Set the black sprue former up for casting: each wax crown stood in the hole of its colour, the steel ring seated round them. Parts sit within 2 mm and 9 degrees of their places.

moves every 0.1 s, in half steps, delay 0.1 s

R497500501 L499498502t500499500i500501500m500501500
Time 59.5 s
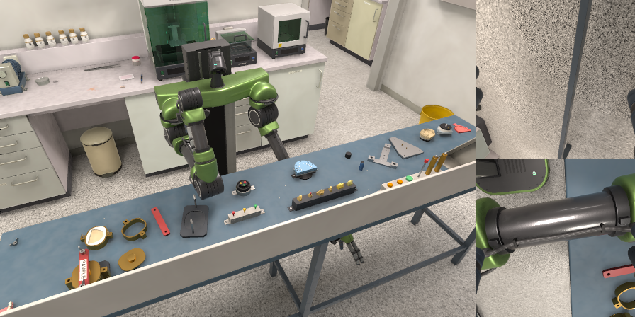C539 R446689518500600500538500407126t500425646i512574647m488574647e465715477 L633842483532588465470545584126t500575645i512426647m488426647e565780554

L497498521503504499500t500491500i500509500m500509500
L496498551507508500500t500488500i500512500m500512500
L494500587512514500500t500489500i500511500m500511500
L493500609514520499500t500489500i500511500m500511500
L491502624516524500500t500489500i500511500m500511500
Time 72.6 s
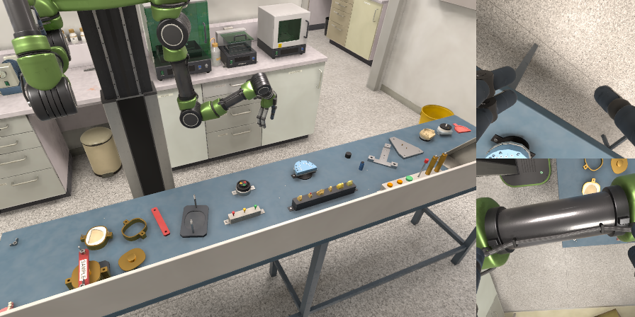C539 R355572478500600500537500407126t500425646i512574647m488574647e374597438 L529707580500600500559500581070t500544645i512457646m488457646e440687563

L499500497500502500500t500499500i500501500m500501500
L490500473500508500500t500491500i500509500m500509500
L479500444499518502500t500488500i500512500m500512500
L469500413497528501500t500488500i500512500m500512500
L464502394496534502500t500488500i500512500m500512500
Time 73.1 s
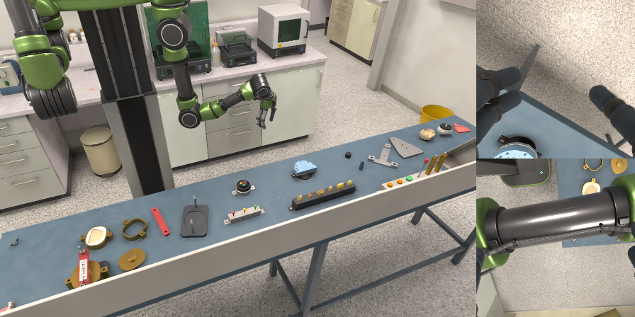C539 R356572478500600500537500407126t500425646i512574647m488574647e374597438 L528707576500600500562500578056t500537646i512464647m488464647e438687563

L460502385496538502500t500488500i500512500m500512500
L459504382496538502500t500489500i500512500m500512500
L459504382496538502500t500493498i500506499m500506499
L462504381496538502500t500497500i500502500m500502500
L462502381495538501500t500493498i500505499m500505499
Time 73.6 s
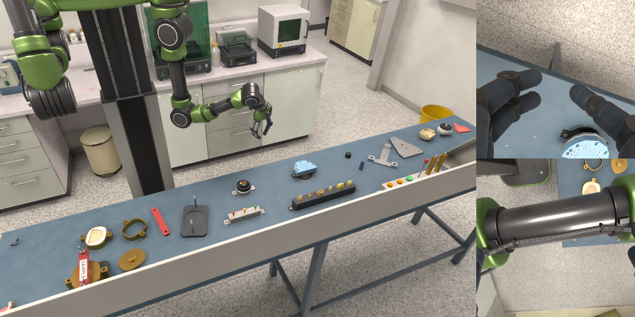C539 R355572478500600500537500407126t500425646i512574647m488574647e374597438 L520708551498600499581502558023t500520645i512480646m488480646e431687564

L460502380495538501500t500486495i500511497m500511497
L460502380495538501500t500498500i500502500m500502500
L460502380495540501500t500505502i500497501m500497501
L462502381495538501500i500495502m500495502
L461504383495538501500
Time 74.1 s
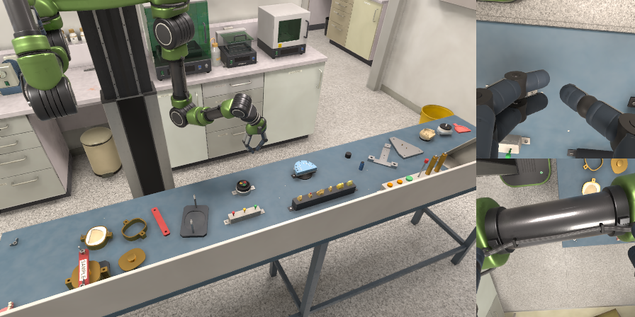C539 R355572478500600500537500407126t500425646i512574647m488574647e374597438 L512709524496600498595504532012t500514644i512485646m488485646e432687564

L464504390495536501500
L466502398495534501500
L472502412495528501500
L476500429495522501500
L484500456496514502500
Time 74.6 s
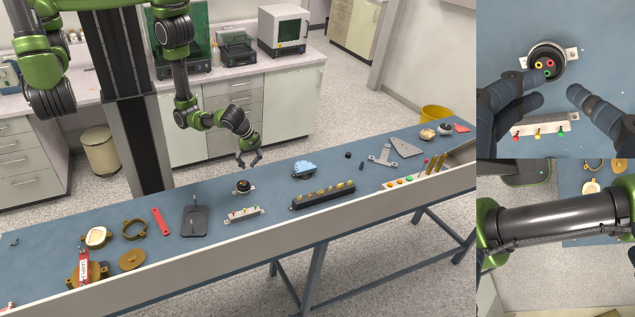C539 R355572478500600500537500407126t500425646i512574647m488574647e374597438 L505710501495600496600506507019t500518645i512483647m488483647e436687560

hold
hold
hold
hold
hold
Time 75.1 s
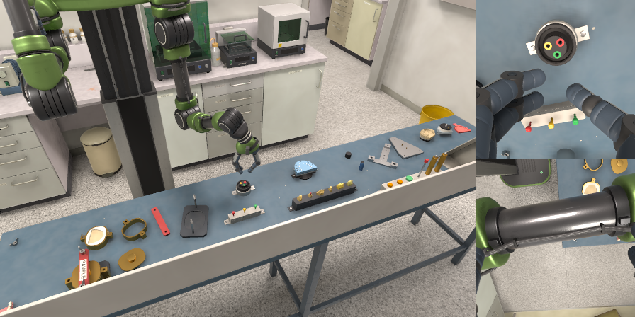C539 R355572478500600500537500407126t500425646i512574647m488574647e374597438 L502710494493600495600507499019t500518645i512483647m488483647e438687558

hold
L499498502
L498498503
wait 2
L499498502
hold
L498498496498502499500
L489498471498510499500
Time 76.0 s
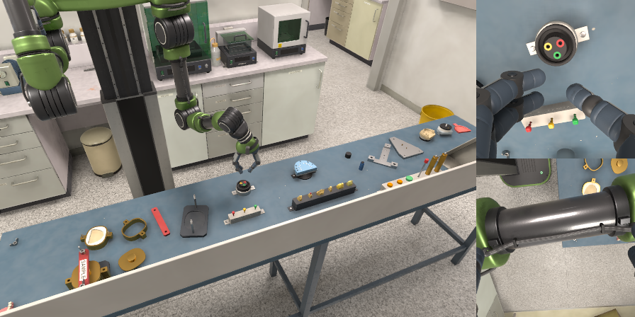C539 R355572478500600500537500407126t500425646i512574647m488574647e374597438 L502710494493600495600507499019t500518645i512483647m488483647e438687558

L479500440498520499500
L471508410497528501500
L466518391496534500500
L465528385493538500500
L464536390493538500500
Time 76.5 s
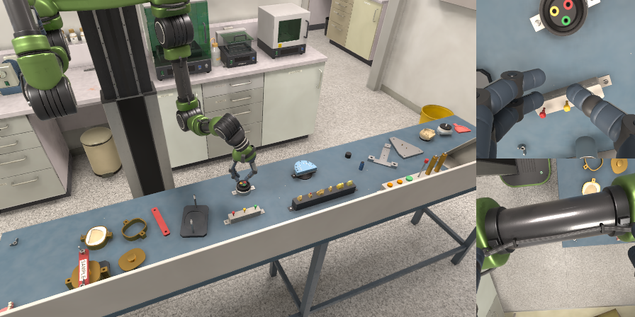C539 R355572478500600500537500407126t500425646i512574647m488574647e374597438 L498711480492600495598507484019t500518645i512483647m488483647e440686553

L467542405493536500500
L472542420494530499500
L479534437494524499500
L484526452496518500500
L491516472
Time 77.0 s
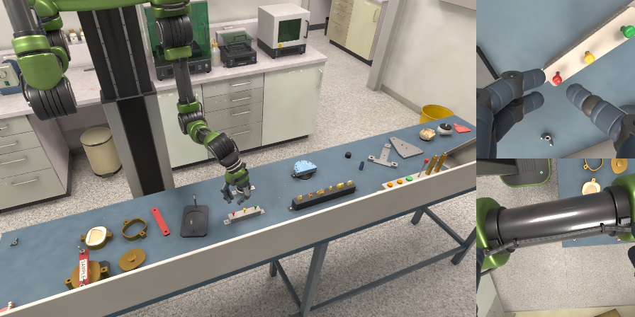C539 R355572478500600500537500407126t500425646i512574647m488574647e374597438 L492720459491599493591505459019t500518645i512483647m488483647e443685545

hold
L497502498
hold
hold
L499518502500502500500
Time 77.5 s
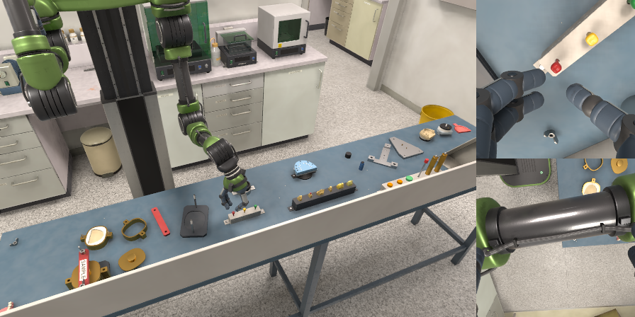C539 R355572478500600500537500407126t500425646i512574647m488574647e374597438 L490722455491599492589505455019t500518645i512483647m488483647e443684543

L500538500
L500548500
L498542499
L497526501
hold
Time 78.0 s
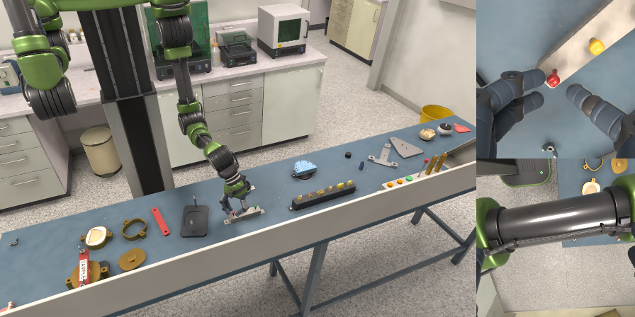C539 R355572478500600500537500407126t500425646i512574647m488574647e374597438 L490730454490599493589505454019t500518645i512483647m488483647e443685544

L499502502
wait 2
Lt500496500i500505500m500505500
hold
Lt500496500i500505500m500505500
Lt500496501i500505500m500505500
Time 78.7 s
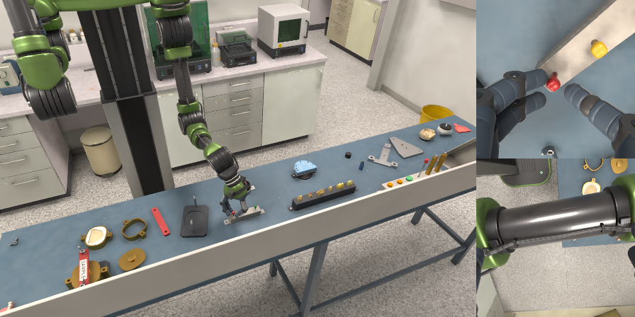C539 R355572478500600500537500407126t500425646i512574647m488574647e374597438 L490731454491599493589505454013t500516645i512486647m488486647e443685544

Lt500496501i500505500m500505500
Lt500495500i500506500m500505500
Lt500500499i500501500m500506500
Lt500497498i500503498m500501499
Lt500494497i500506497m500502498
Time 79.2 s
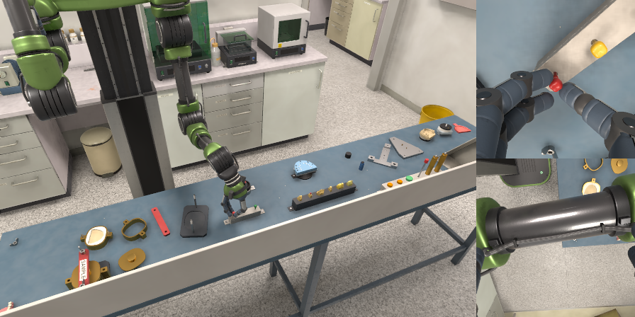C539 R355572478500600500537500407126t500425646i512574647m488574647e374597438 L490731454491599493589505454004t500512646i512489648m488493647e443685544

Lt500492497i500507497m500502498
L499488502
L499468502t500495498i500508497
L501444510t500496499i500508497
L506426526500498500500
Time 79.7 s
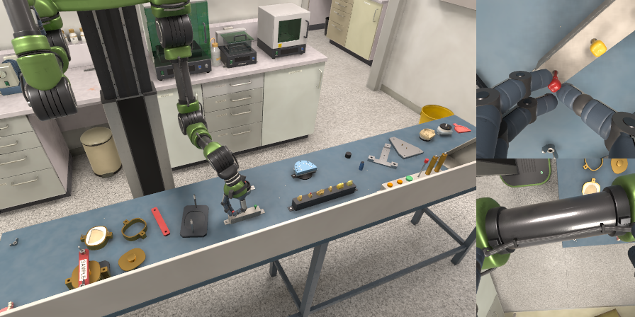C539 R355572478500600500537500407126t500425646i512574647m488574647e374597438 L490729454491599492589505454001t500510645i512488647m488495645e443685544

L513430554500496500500
L519452583500494500500
L525478604500492500500
L528494615500492500500
L529500614500492500500
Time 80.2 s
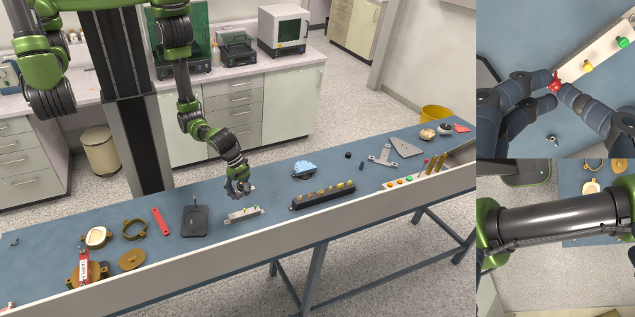C539 R355572478500600500537500407126t500425646i512574647m488574647e374597438 L494717467491599492590505457001t500510645i512489647m488495645e441686551

L528500608500494500500
L525502597502494501500
L521502584503494499500
L517500570
L513500558501496498500
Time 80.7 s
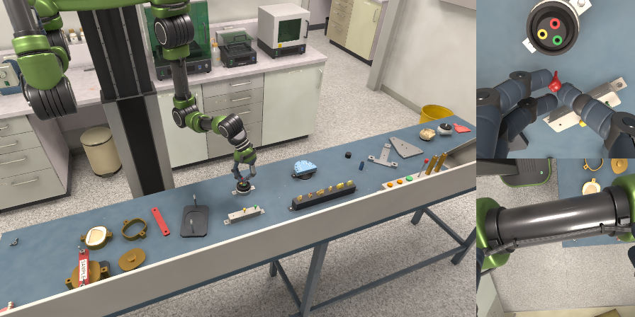C539 R355572478500600500537500407126t500425646i512574647m488574647e374597438 L500718490491599491592505462001t500510645i512489647m488495645e434687563

L508500542
L505500524500498500500
hold
hold
hold
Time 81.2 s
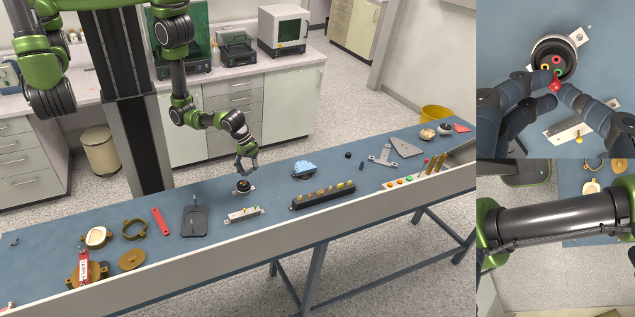C539 R355572478500600500537500407126t500425646i512574647m488574647e374597438 L502718498492599491593505464001t500510645i512489647m488495645e430687566

L499512502
L498524503
L497532505
L498528503i500509497
L499524502
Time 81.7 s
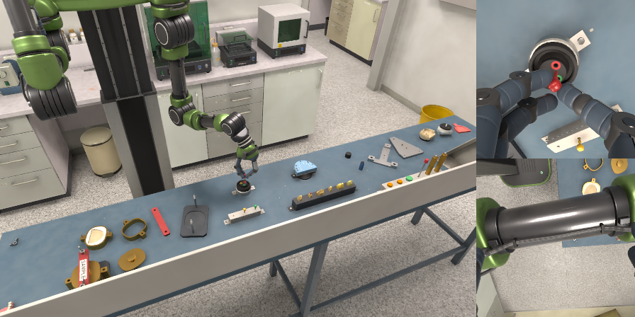C539 R355572478500600500537500407126t500425646i512574647m488574647e374597438 L502721498491599491593505464001t500510645i512489647m488495645e430687567

L499520502
L499520502
L499518502
L499512502
hold
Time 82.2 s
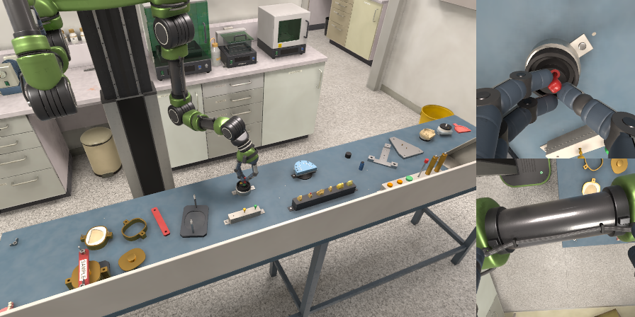C539 R355572478500600500537500407126t500425646i512574647m488574647e374597438 L502726498492599491593505464001t500510645i512489647m488495645e429687568

hold
hold
L499500502
hold
hold
L499500502
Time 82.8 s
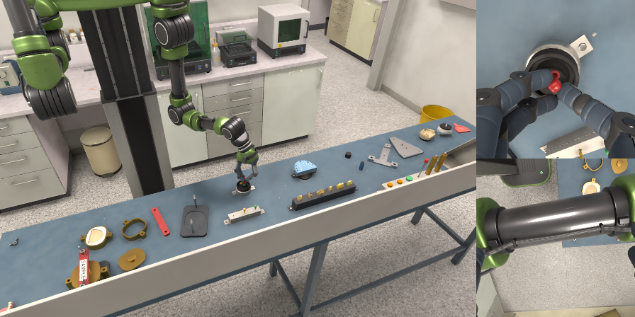C539 R355572478500600500537500407126t500425646i512574647m488574647e374597438 L502727498491599491593505464001t500510645i512489647m488495645e429687568

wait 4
L499502502t500498499i500506497
L497504501500502500500t500499500i500502499
L497504501500504500500t500501500i500499500m500499500
L498500499t500502500i500498500m500497500
L499482497t500504500i500497500m500496500
L499462486t500505500i500496500m500494500
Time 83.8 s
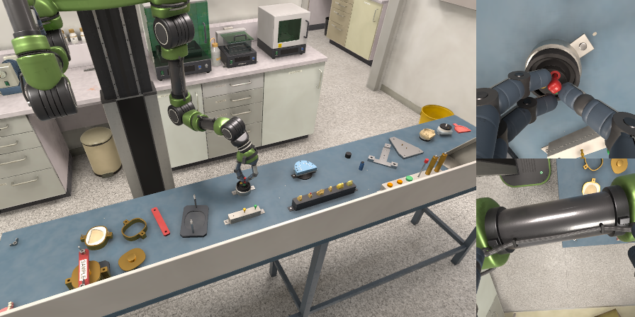C539 R355572478500600500537500407126t500425646i512574647m488574647e374597438 L502727498491599492593505463003t500511645i512488647m488495645e429687568

L498458451500504500500t500506500i500495500m500491501
L498470411500506500500m500492501
L496484382500508500500i500498499m500494501
L496492371500508500500
L497498369498508499500t500501500m500498501
